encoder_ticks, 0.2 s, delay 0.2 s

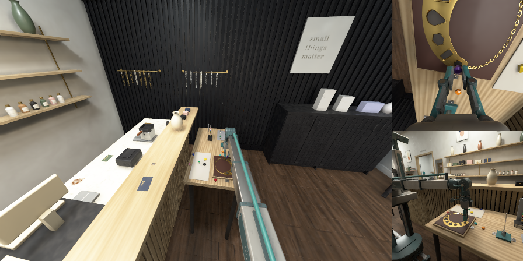R joints -4 91 207 237 0 -92 -10, 951 63 63, 0 0 -100, -25 97 0, 17. Torso joints 628. Camera 45 184 795, 86 14 -49, 16 -99 0
2002,3088,207,237,2047,1005,1929,17,628

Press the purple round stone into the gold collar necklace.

2002,3080,207,237,2046,1013,1929,0,628
